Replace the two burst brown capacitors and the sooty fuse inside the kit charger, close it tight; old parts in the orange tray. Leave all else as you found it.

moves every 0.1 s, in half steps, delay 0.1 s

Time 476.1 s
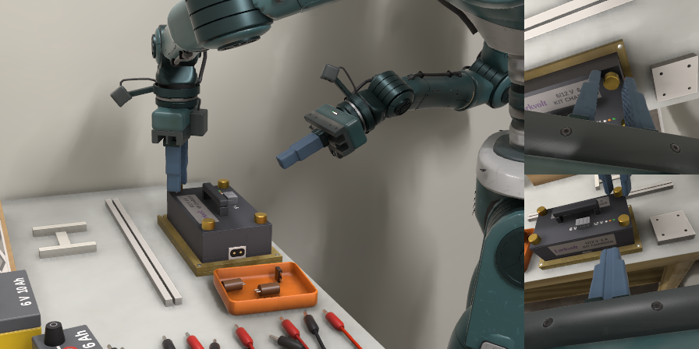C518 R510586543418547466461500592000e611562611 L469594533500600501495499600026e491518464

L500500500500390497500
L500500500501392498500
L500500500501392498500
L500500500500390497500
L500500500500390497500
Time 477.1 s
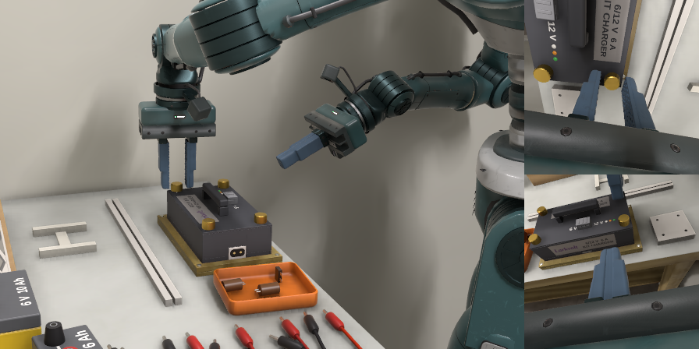C518 R510586543418547466461500592000e611562611 L469594532500600501411500454026e494524463

L500500500500392497500
L500500500501392498500
L500500500501390498500
L500500500501390498500e504508501
L500502500500392497500
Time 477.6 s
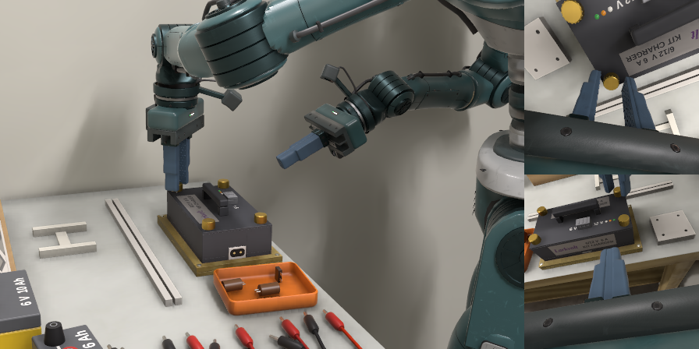C518 R510586543418547466461500592000e611562611 L469594532500600501490501400026e496528463

L499500502500392497500
L500500500500390497500
L500500500501390498500
L500498500501390498500
L500500500500392497500
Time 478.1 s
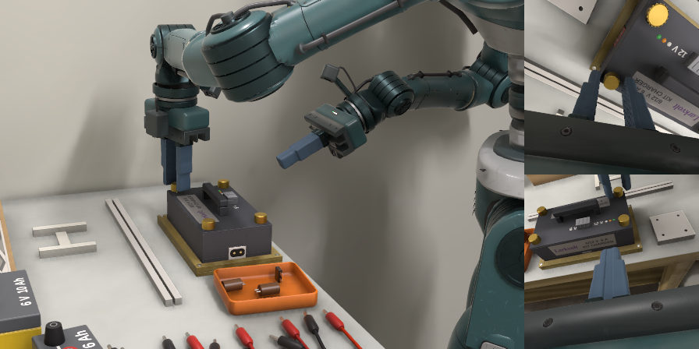C518 R510586543418547466461500592000e611562611 L469594532500600501578501437026e498532463

L500500500500390497500
L500502500498390499500
L500500500500398500500
L500500500501436498500
L500500500500476500500
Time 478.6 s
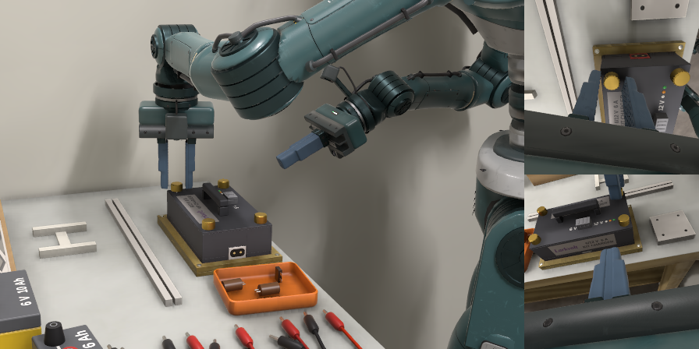C518 R510586543418547466461500592000e611562611 L469594532500600501598500519026e500536464

L500500500500496500500
L500500500500500500484
hold
L500500500
hold
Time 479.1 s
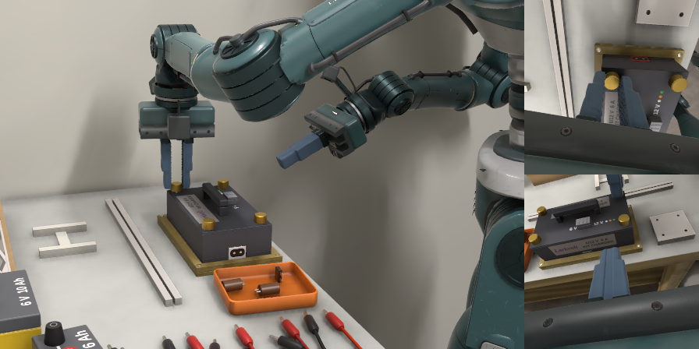C518 R510586543418547466461500592000e611562611 L469594532500600501598500521017e500536464

hold
L500500500500500500494
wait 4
L500500500500544500500
L500500500499588502500
L502500501500608503500
L502500501500610503500
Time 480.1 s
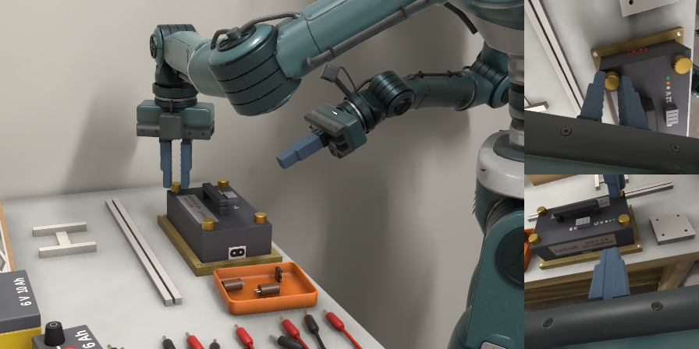C518 R510586543418547466461500592000e611562611 L469594532500600501596500471016e499534463

L500500500500610503500
L500500500500610503500
L500500500500610503500
L500500500500610503500
L500500500500608503500
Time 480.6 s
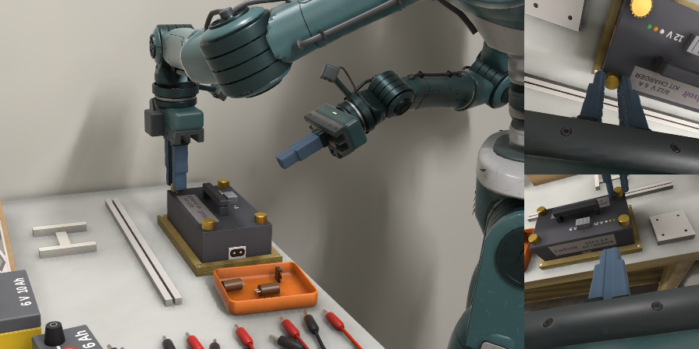C518 R510586543418547466461500592000e611562611 L469594533500600501527501404016e496529463

L501500498500608503500
L501500498500610503500
L501500498500610503500
L501500498500610503500
L501500498499610502500
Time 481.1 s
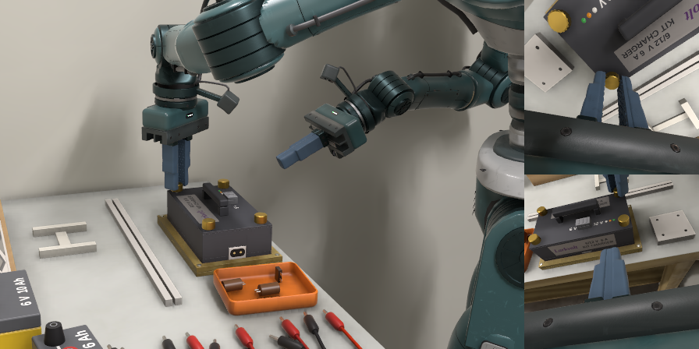C518 R510586543419547466461500592000e611562611 L469594533500600502434501425016e494525463

L501500498497610503500
L501500498497608503500
L501500498497608503500
L501500498499610502500
L501500498500610503500
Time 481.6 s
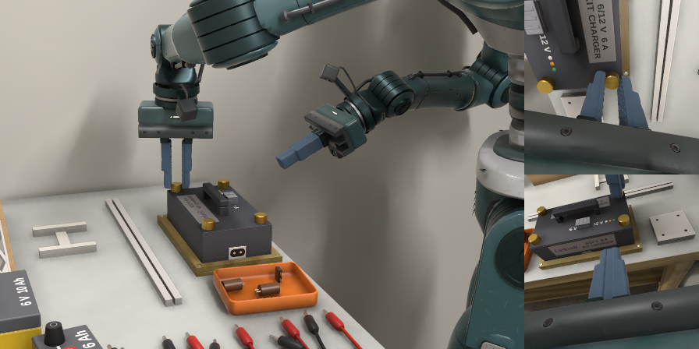C518 R510586543419547466461500592000e611562611 L469594533500600501401500514016e493522463

L501500498500610503500
L500500497500608503500
L500500497499608504500
L500500497499608504500
L500500500500610503500
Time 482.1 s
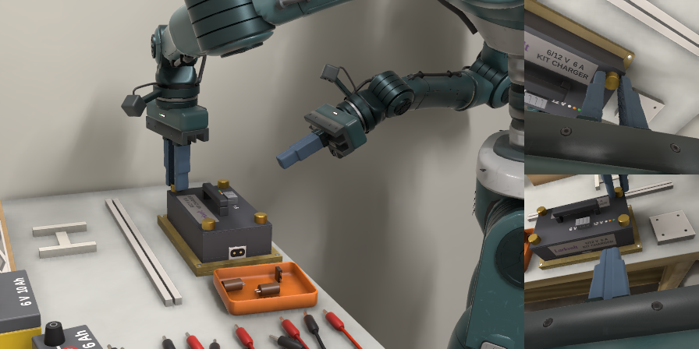C518 R510586543418547466461500592000e611562611 L469594533500600501457499590016e492519464

L500500500499610502500
L500500500499610502500
L500500500500610503500
L500500500500610503500
L500500500500610503500
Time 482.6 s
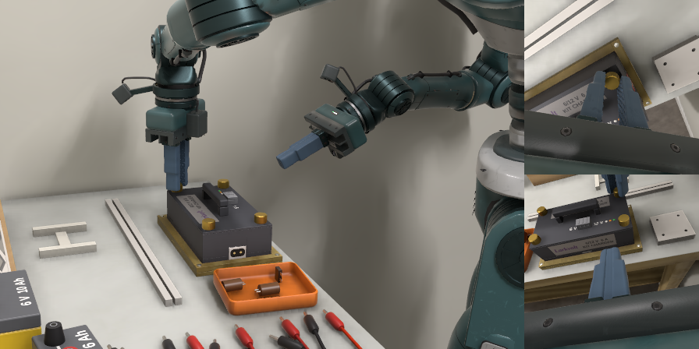C518 R510586543418547466461500592000e611562611 L469594532500600501553499585016e491516464

L500500500499602502510
L500500500499564502500
L500500500499524502500
L500498500
L500498500500494500500
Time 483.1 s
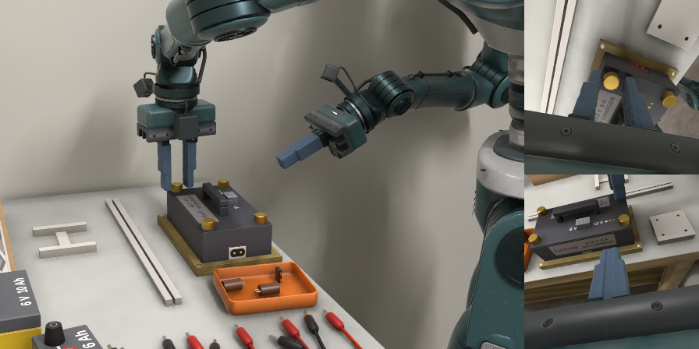C518 R510586543418547466461500592000e611562611 L469594532500600501587500550026e491515464

L500500500500456500500
L500500500500414500500
L500500500501394498500
L500500500501392498500
L500500500500392497500
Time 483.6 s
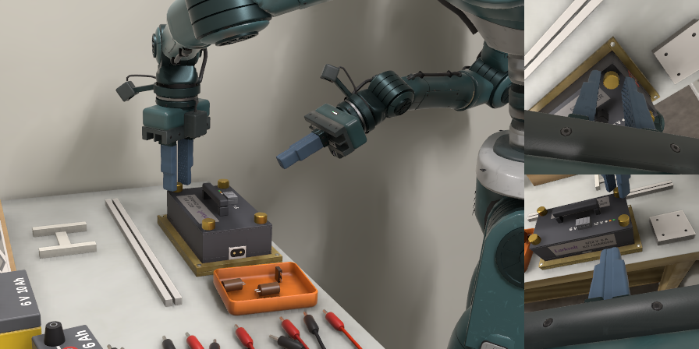C518 R510586543418547466461500592000e611562611 L469594532500600501534499594026e491517464

L500500500500390497500
L500500500501390498500
L500502500501390498500
L500500500501390498500
L500500500501390498500
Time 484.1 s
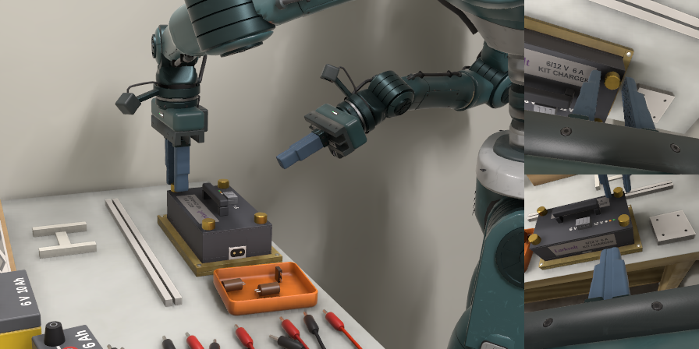C518 R510586543418547466461500592000e611562611 L469594532500600501439499580026e492520463

L500500500500390497500
L500500500500390497500
L499500502501390498500
L500500500500392500500
L500500500500390497500
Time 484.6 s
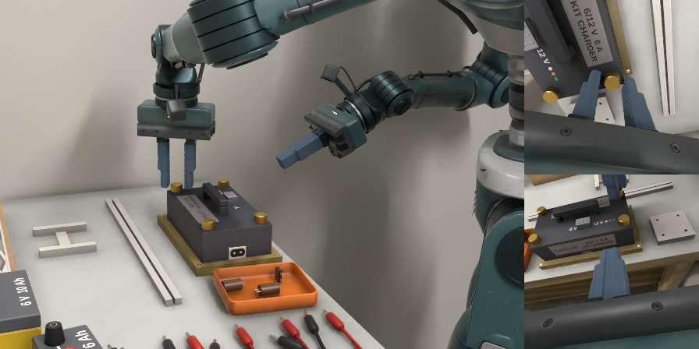C518 R510586543418547466461500592000e611562611 L469594532500600501400500492026e493523463

L500500500501390498500
L500500500501390498500
L500500500500392497500
L500500500500390497500e503508503
L500500500501390498500
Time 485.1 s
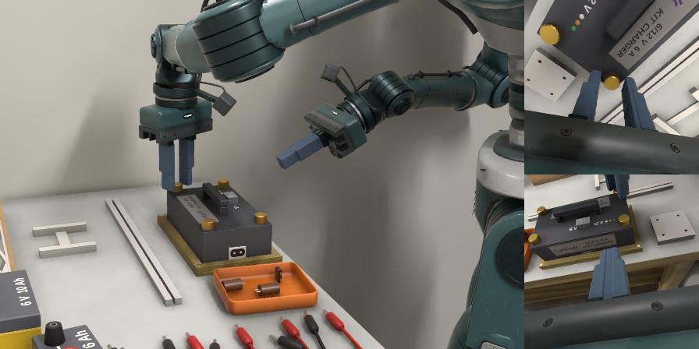C518 R510586543418547466461500592000e611562611 L469594532500600501452501412026e495526463

L500500500501390498500
L500500500500390497500
L500500500500390497500
L500500500500390497500
L500500500501392498500
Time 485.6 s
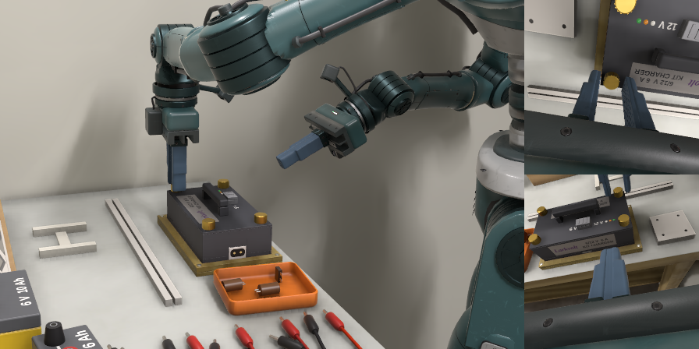C518 R510586543418547466461500592000e611562611 L469594532500600501548501412026e497530463

L499500502500392500500
L500500500498390499500
L500500500500390497500
L500500500501390498500
L500500500501396498500
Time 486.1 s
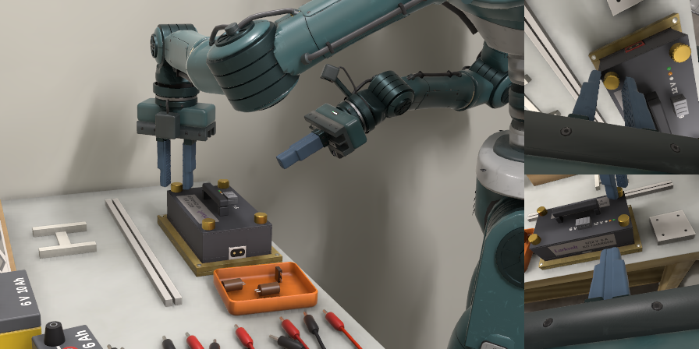C518 R510586543418547466461500592000e611562611 L469594532500600501600500492026e499535464

L500500500501434498500
L500500500
L500502500500496500500
L500500500500500500483
hold
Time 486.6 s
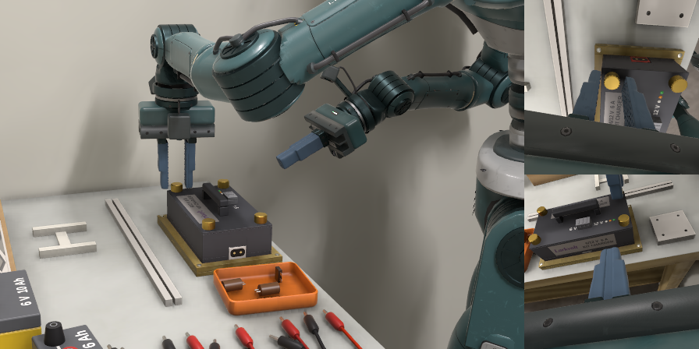C518 R510586543418547466461500592000e611562611 L469594532500600501598500522025e500536464

hold
hold
hold
hold
L500500500499544502500
L500500500499588502504
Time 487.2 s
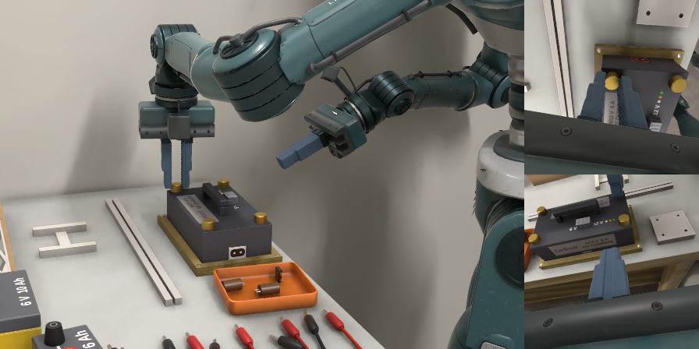C518 R510586543418547466461500592000e611562611 L469594533500600501599500510016e500536464

L500500500499608502500
L500500500500610503500
L500500500500610503500
L500500500499610504500
L500500500500610506500
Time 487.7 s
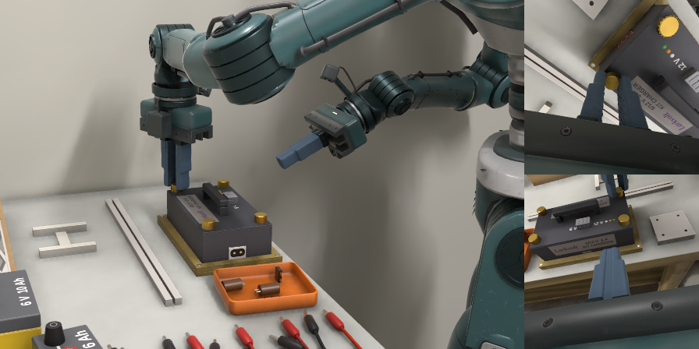C518 R510586543418547466461500592000e611562611 L469594533500600500563500422016e497531464

L500500500500610503500
L500500500502610501500
L500500500502610501500
L500500500500610503500
L500500500500610503500
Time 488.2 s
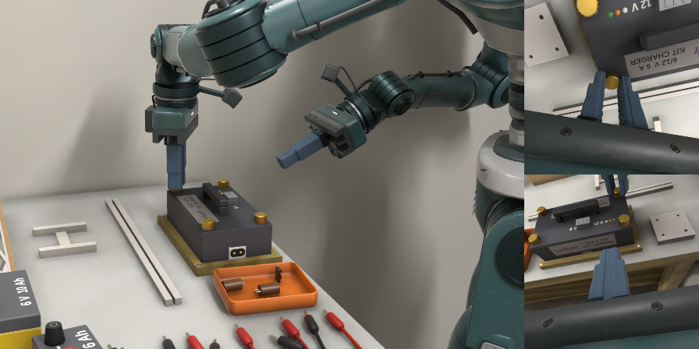C518 R510586543418547466461500592000e611562611 L469594533500600501469501405016e495527463

L500500500500610503500
L500500500499608502500
L500500500499608502500
L500500500499608502500
L500500500500610503500
